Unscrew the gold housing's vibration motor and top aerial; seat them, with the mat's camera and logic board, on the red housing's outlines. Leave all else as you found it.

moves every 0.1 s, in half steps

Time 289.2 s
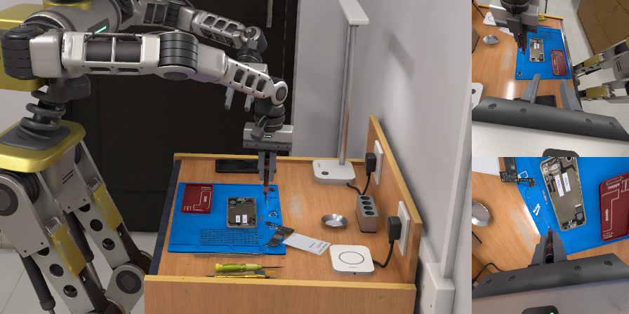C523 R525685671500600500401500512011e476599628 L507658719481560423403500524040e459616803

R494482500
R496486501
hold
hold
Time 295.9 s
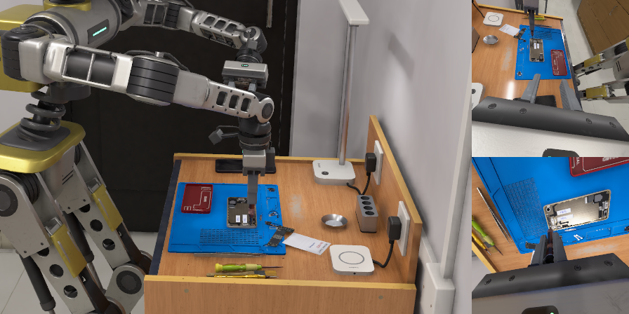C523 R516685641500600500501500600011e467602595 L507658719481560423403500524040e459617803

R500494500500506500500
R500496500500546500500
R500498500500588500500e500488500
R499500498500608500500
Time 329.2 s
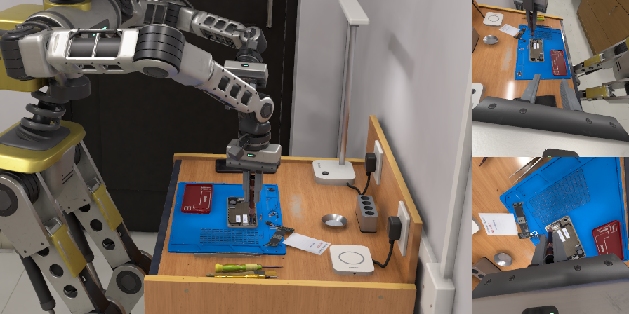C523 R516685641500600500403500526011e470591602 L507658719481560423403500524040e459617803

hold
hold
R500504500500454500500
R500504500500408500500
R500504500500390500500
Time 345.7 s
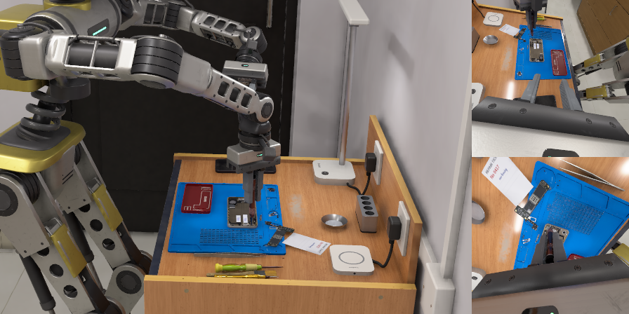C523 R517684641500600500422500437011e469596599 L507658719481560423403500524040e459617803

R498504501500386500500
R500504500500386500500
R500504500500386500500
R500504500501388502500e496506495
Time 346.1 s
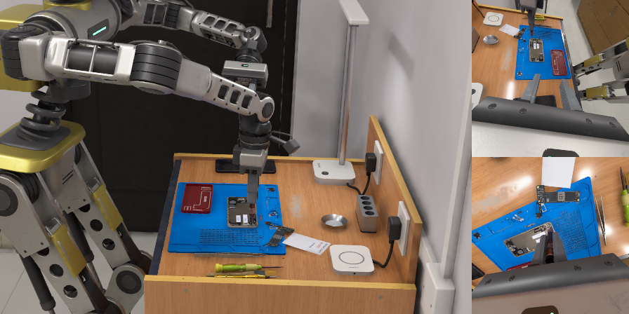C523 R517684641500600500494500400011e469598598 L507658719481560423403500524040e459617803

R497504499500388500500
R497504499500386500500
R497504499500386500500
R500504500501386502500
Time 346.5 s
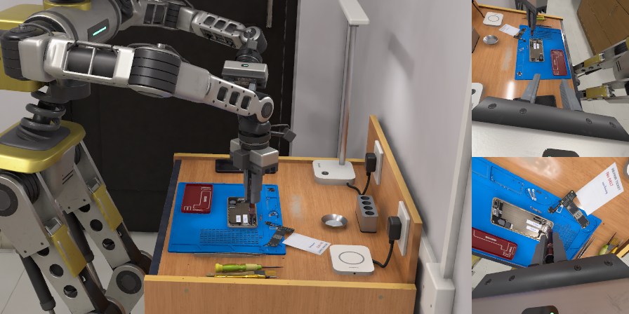C523 R516684641501600500569500428011e468599597 L507658719481560423403500524040e459617803

R501504497501386502500
R499504498500386500500e502506499
R500504500500386500500
R500504500500386500500
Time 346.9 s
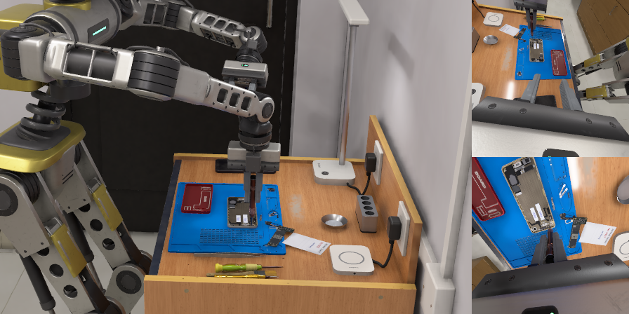C523 R517684641500600500600500503011e468601596 L507658719481560423403500524040e459616803

R500504500500388500500
R497504499500388500500
R497504499500386500500
R499504498500386500500
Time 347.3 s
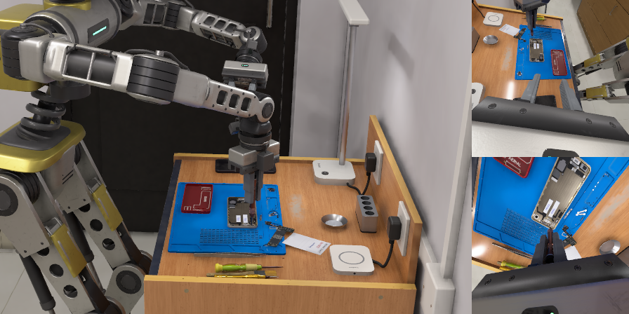C523 R517684641500600500573500568011e467602595 L507658719481560423403500524040e459617803

R500504500498386501500e501502502
R500504500498394501500
R499504498500432500500
hold
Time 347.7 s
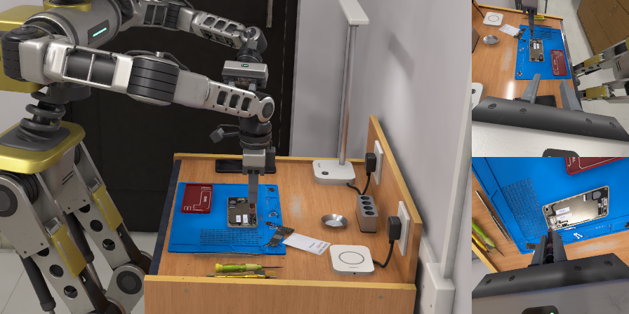C523 R517684641500600500502500600011e467603595 L507658719481560423403500524040e459617803

hold
hold
R498500501
R498496501
R500492500
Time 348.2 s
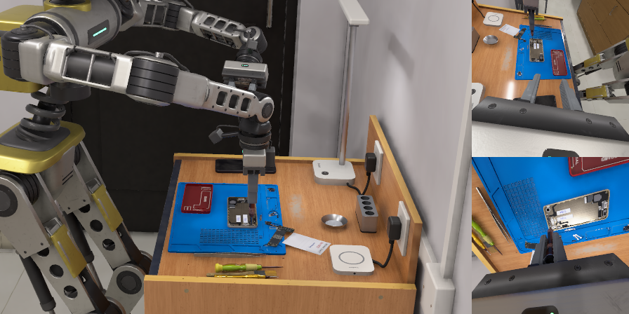C523 R516684641500600500501500600011e467602595 L507658719481560423403500524040e459617803

R500490500
hold
hold
hold
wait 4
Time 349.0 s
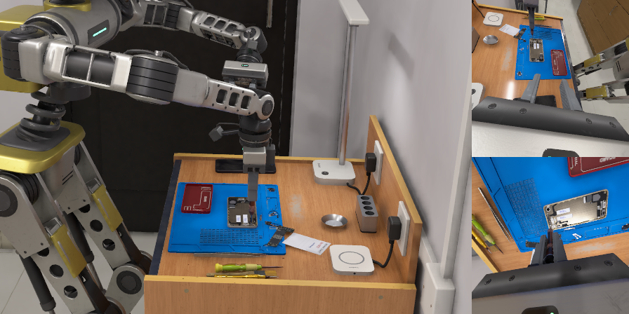C523 R516683641500600500501500600011e467602595 L507658719481560423403500524040e459617803

R501494504500508500500
R505492509500518500500
R509494520500538500500
R512498532500558500500
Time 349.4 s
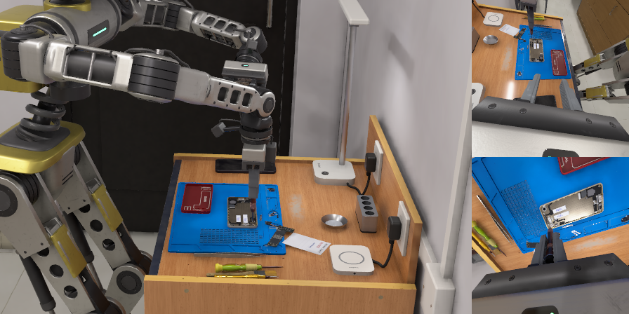C523 R517682643500600500515500599011e468601597 L507658719481560423403500524040e459617803

R517500541500576500500
R522500548500588500500e520496550
R521502552500596500500e520496557
R522500554500598500500e518504557
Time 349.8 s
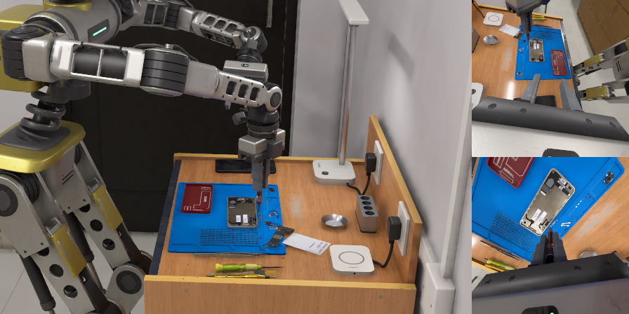C523 R522682653500600500570500571011e472601607 L507658719481560423403500524040e459617803

R521502552500600500500
R521500552499598498500
R518500549499590498500
R517500541500578500500
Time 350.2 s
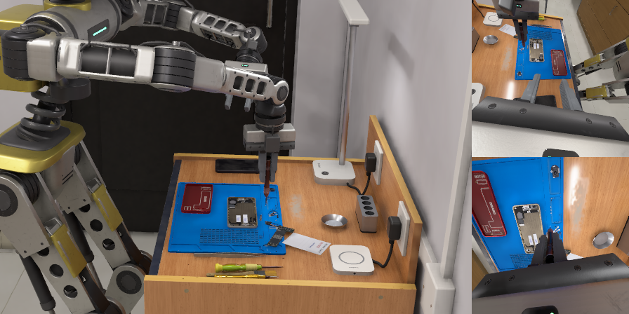C523 R525682663500600500599500516011e475603619 L507658719481560423403500524040e459617803

R513504527500558500500
R508506518502540499500
R501512510501522497500
R497514505
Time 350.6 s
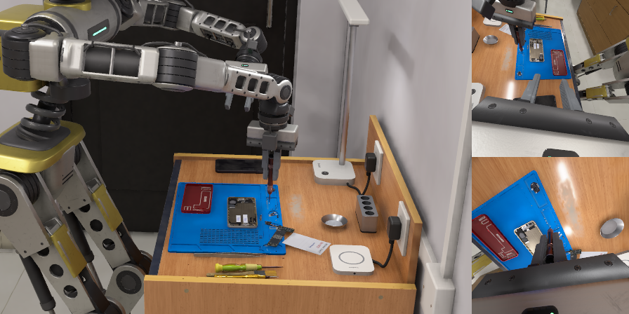C523 R528683669500600500597500476011e475605624 L507658719481560423403500524040e459617803

R492510501
R489504499
R489500499
R489496499501500502500
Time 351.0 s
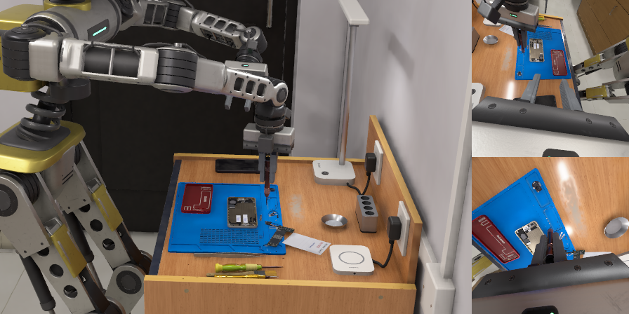C523 R526685669501600500597499475011e475605623 L507658719481560423403500524040e459617803

R491488499
R494482500
R496488499
hold
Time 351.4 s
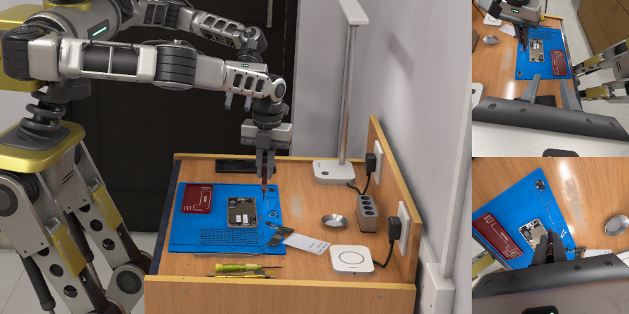C523 R524682669500600501597500475011e475603621 L507658719481560423403500524040e459617803

R500500500
hold
hold
R500488500
R498476501
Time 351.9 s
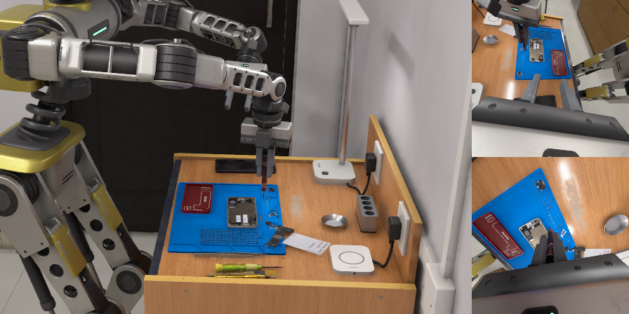C523 R524681669500600501597500475011e475603621 L507658719481560423403500524040e459617803

R494466500504500499500
R487464498511500496500
R482468495525500494500
R473478496539500492500
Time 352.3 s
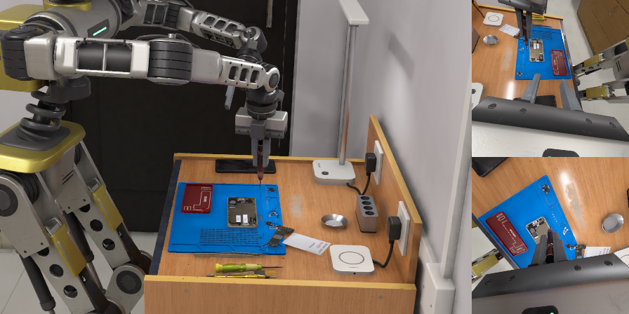C523 R521674668504599513597500475011e474598612 L507658719481560422403500524040e459617803

R467482496547500489500
R463482495549500489500 L499500498
R463480495549500489500e447526401 L498498488
R463480495549498489500e442534411 L497498472
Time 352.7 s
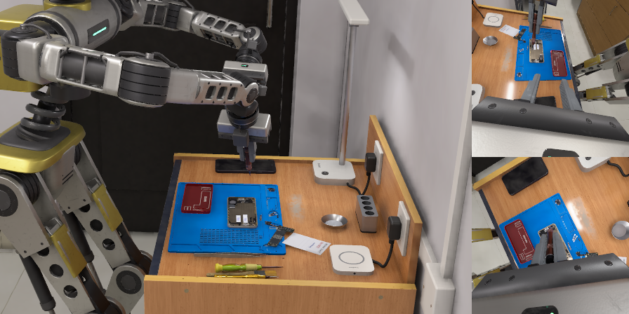C523 R513670667512587547597500475011e464602589 L507657717481560422403500524040e459617802

R464480493549498489500e436544420 L495496453
R462480493549500489500 L494496437
R462478493547500489500 L491494421
R466478492545498490500 L490492409
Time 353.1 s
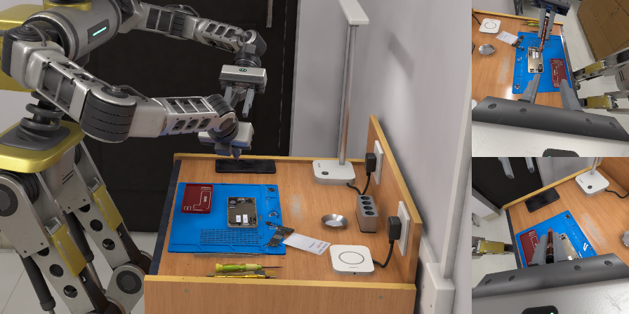C523 R505665666519564574597500476011e450612574 L505656702481560423403500524040e465622798

R470482491541498491500 L490492402
R474486491535500491500 L490494402
R479488494525500492500 L491498413
R486490496517500495500 L491504427
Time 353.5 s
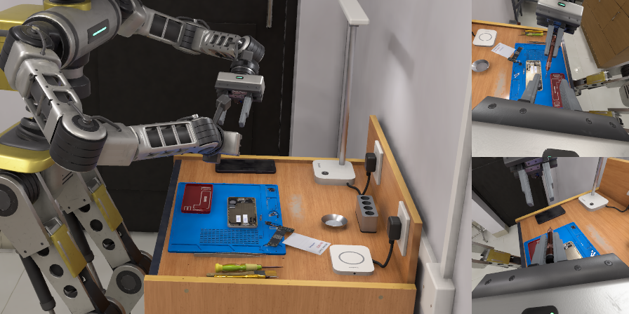C523 R500662664522544587597499476011e437623568 L503656683481560423403500524040e474630787

L492512442
R498498501 L491520452
L491526459
L492528461
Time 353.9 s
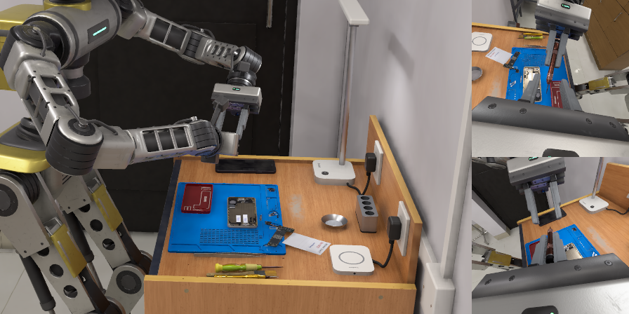C523 R500661664522542588597500476011e435625567 L502660672481560423403500524040e479634779

L492526467
L492520475
L496512489
L499504496
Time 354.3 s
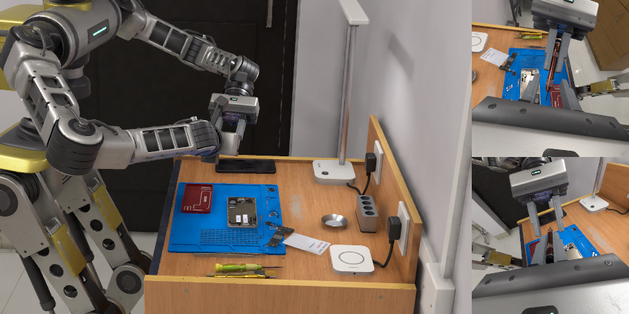C523 R500661664522542588597500476011e435625567 L500664668481560423403500524040e480637775

hold
R499500498502500499500
hold
hold
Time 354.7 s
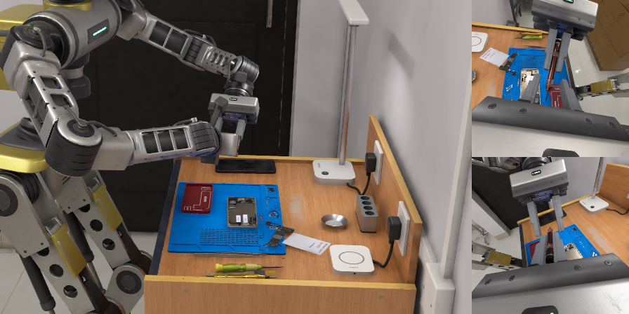C523 R499661664522542588597499476011e435625567 L500664668481560423403500524040e480637775

R501500502 L501500502500500500460
hold
R500500500 L500500500
hold
hold
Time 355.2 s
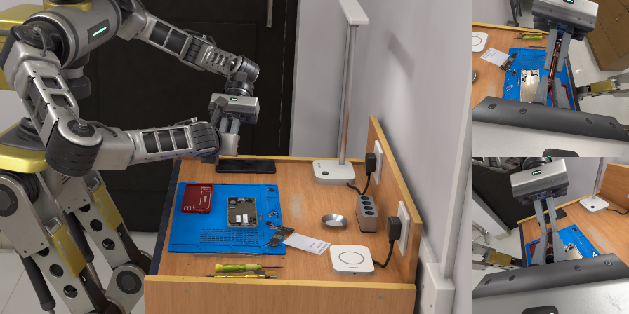C523 R499661664522542588597500476011e435625567 L500664668481560423403500524012e480637775

hold
R500500500500500500529
hold
hold
hold
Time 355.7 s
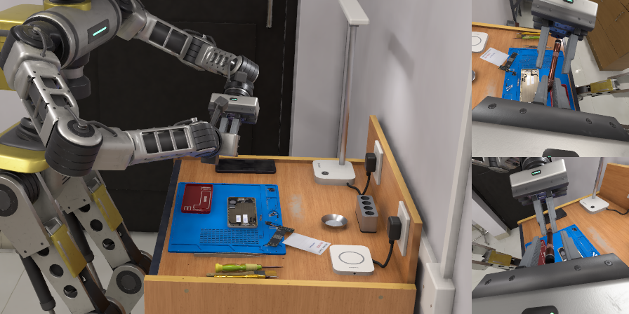C523 R499661664522542588597500476040e435625567 L500664668481560423403500524012e480637775

R498496494
R497492484
R492484469
R487478454
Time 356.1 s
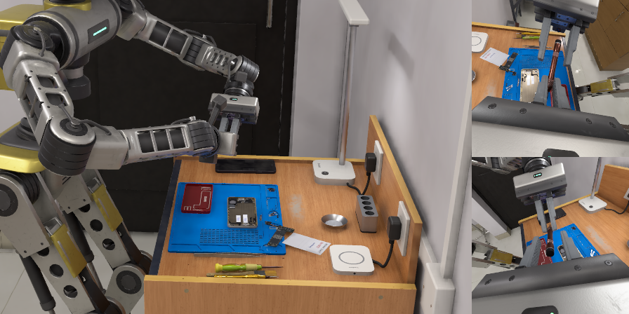C523 R498659659522542588597500476040e432624566 L500664668481560423403500524012e480637775

R482474438
R476472424
R477480428497508503473
R484492449492520507500
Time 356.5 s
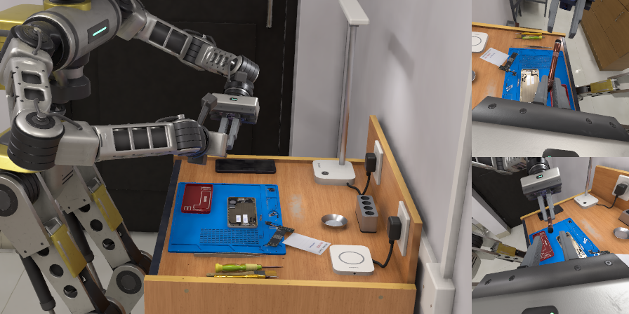C523 R494654644525544586596501472020e421619560 L500664668481560423403500524012e480637775

R489502466489528510500
R491504471487530513500
R490506470487530513500 L498504494502502499500
R488508470488532510500 L496514487506506498500
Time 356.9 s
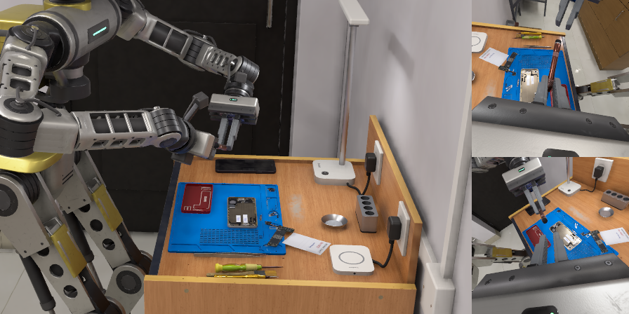C523 R492655638539554575587505451013e413612556 L500664667480561423403500525012e480637775

R486510471489532510500 L490528476511510496500
R486510471487532511500 L484542463518516492500
R486510469487532513500 L480554452524520488500
R485510467489530512500 L477564442527526487500
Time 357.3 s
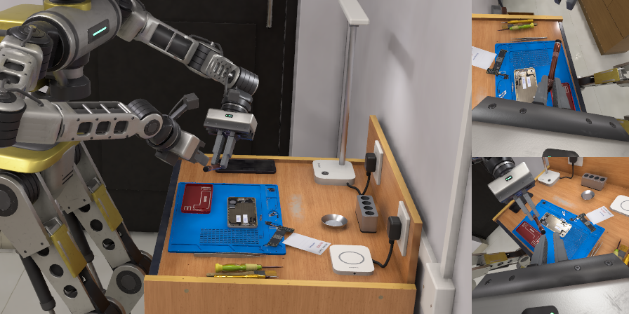C523 R488657631550564559573506432013e406608555 L496674658475573436407502537012e485639764

R485512467489530512500 L474570437531528486500
R485512467487532511500 L474572437533530485500
R484510469487532511500 L479570448527524487500
R483510468489532510500 L486566464518516490500
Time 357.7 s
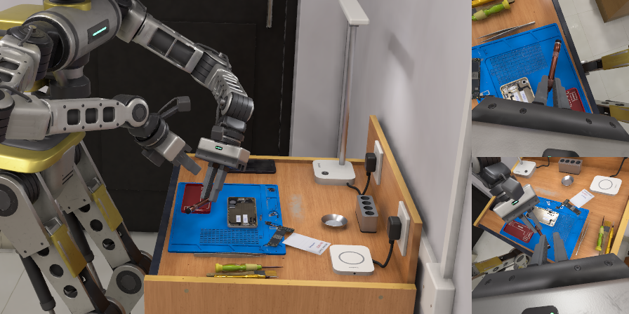C523 R485660624556572540555503416013e402607555 L492690646472587459417500555012e490640741

R486510471489530510500 L492556482509508495500
R488508475490526509500 L497544490
R489504480492520507500 L499532498
R493504483496514506500 L500522500
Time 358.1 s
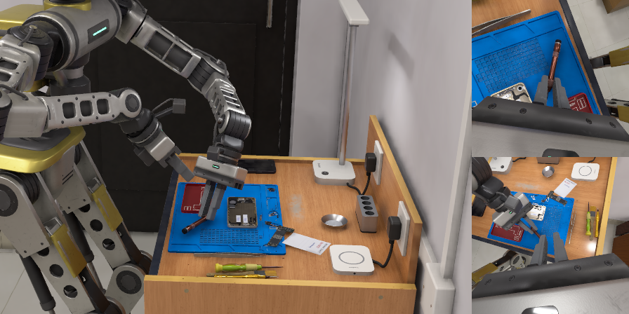C523 R482661619558578525539500408013e401606555 L491698645473588461418500557012e489642735

R495504491497510503500 L500514500
hold
R500500500
hold
L501500502
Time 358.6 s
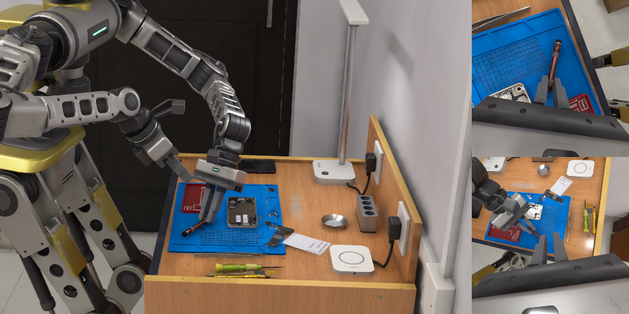C523 R482661618558579522536500407013e401607555 L491700644473588461418500557012e488643735

hold
hold
hold
L500500500500500500516
hold
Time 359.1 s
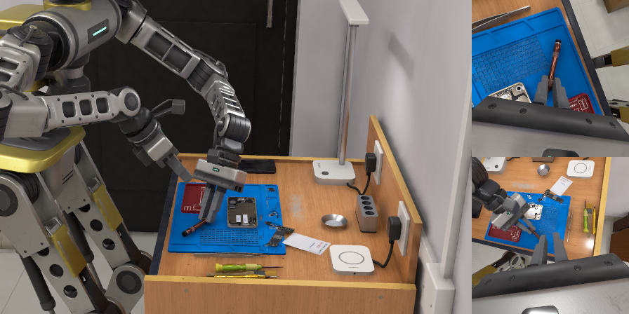C523 R482661618558579522536500407013e401607555 L491700645473588461418500557023e488643736

hold
hold
hold
hold
L500492500
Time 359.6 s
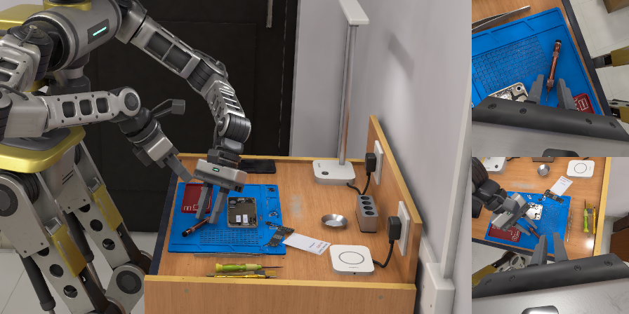C523 R482661618558579522536500407013e401607555 L491700645473588461418500557028e488643736

L501480502
L503464503
L504448505
R501504504e511494501 L504432511
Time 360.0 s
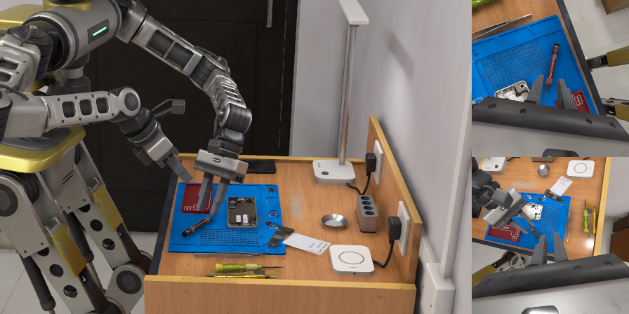C523 R482661618558579522536500407013e401607555 L491693645473588461418500557028e490640737

R506510513499502503500 L506420525
R517514526499504503500 L506426540500490500500
R523524539499508503500 L506444551497478499500
R531532551499510504500 L505462561496468499500
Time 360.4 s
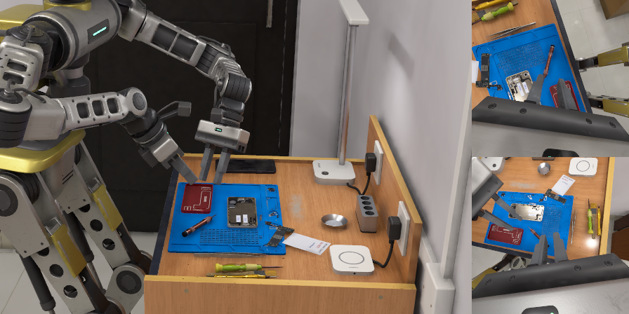C523 R485665623557580520534500406013e411609556 L492678653477588458413501550028e493634747

R537538564500514506500 L506472572494464502500
R542542571500516506500 L504480578494466502500
R543544574499518504500 L505482582496466499500
R543544576497518505500e607548571 L503482583496466501500
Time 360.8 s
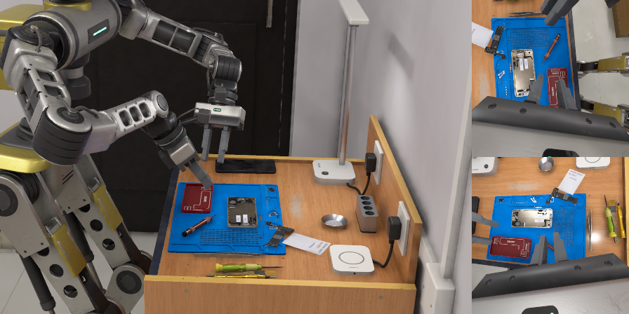C523 R494674638555582514523501403013e434620565 L494672670489586450403502526028e487633768

R544544578498516507500 L505480582496464501500
R545542576500516506500 L505482582496464499500
R543544574499516504500 L505482582496466499500
R539542569497514505500 L505480582496466499500
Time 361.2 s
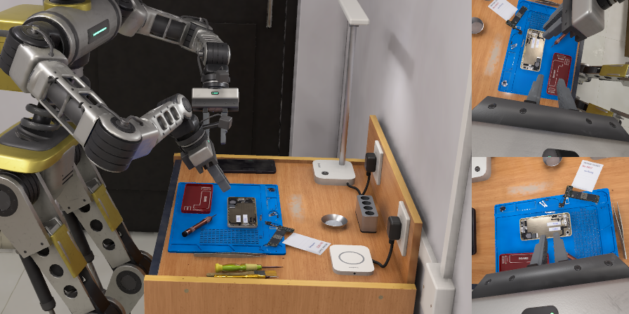C523 R503683654553585506510501401013e452629583 L495668687503584446400503499028e476627787

R532540559499512504500 L505480582496466499500
R529536550501510504500e530520562 L505482582494466502500
R525534545501506502500e524516555 L504482585494466502500
R520530538498504501500e517514545 L507480586496466499500
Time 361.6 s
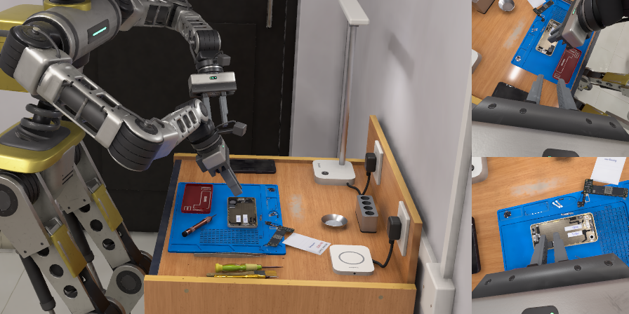C523 R510691666550586502503500400013e459635597 L496664706517582445404502473028e460614803

R515524527 L506480584496464499500
R509514516500502500500 L506480584496464499500
L504482585496466499500
L504484578496468501500
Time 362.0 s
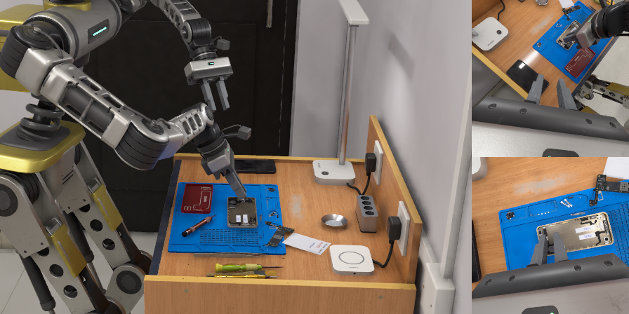C523 R512695670550587500501499400013e461637603 L497660724531580449414501449028e442595810

L504486570496472501500
L503488556498478501500
L503490541497484499500
L502494527497490499500e472486498
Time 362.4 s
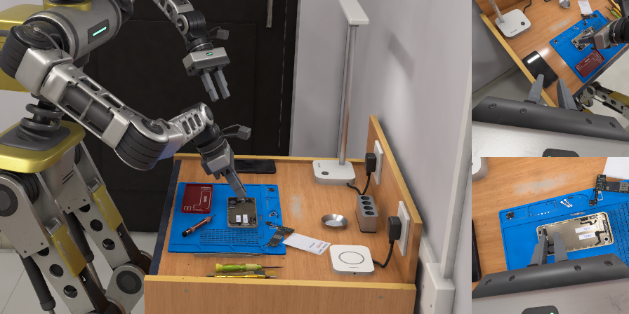C523 R512695670550586500501500400013e461637602 L497657736540579453424500435028e431583810

L502498512500496500500e487500500
hold
hold
hold
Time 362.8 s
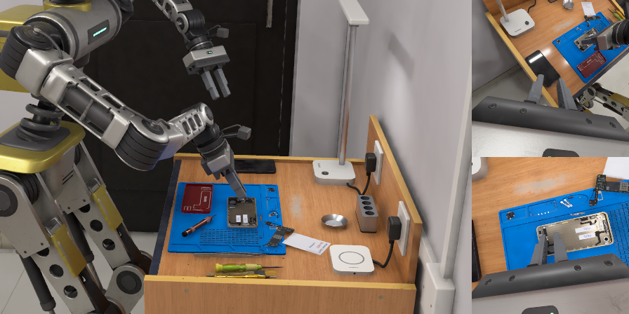C523 R512695670550586500501500400013e461637602 L498657738541579454425500434028e429583810

R508506499
R518510498
R521512500
R521512502
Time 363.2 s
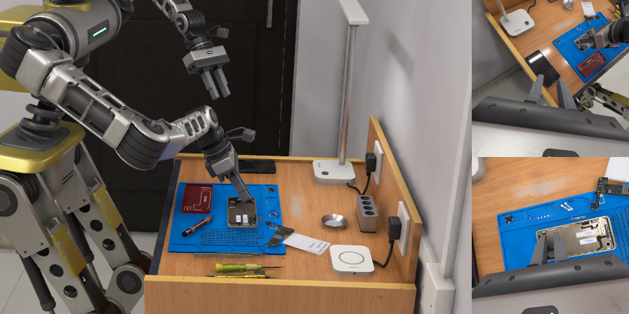C523 R515697669550587500501500400013e461637603 L498657738541579454425500434028e429583810

R517512501
R513512500
R506510500
R502508499
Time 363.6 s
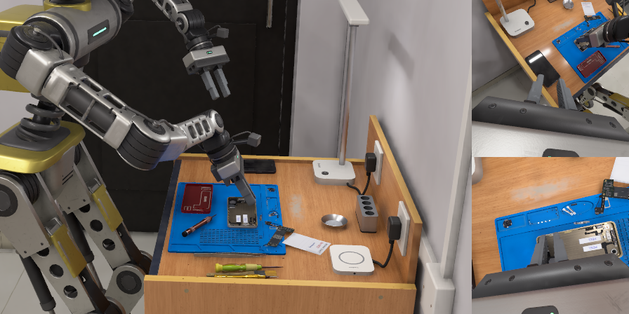C523 R518699670550587500501500400013e461637605 L498657738541579454425500434028e429583810

hold
R499506498501500502500
R498506494
R495504491
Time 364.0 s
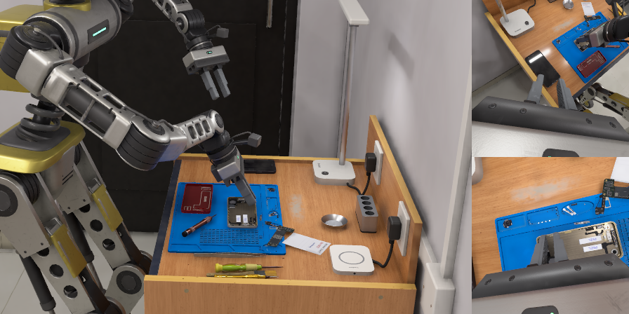C523 R518699670550587501501501400014e461638605 L498657738541579454425500434028e429583810

R494504489
R496506487
R498506486
R498504486
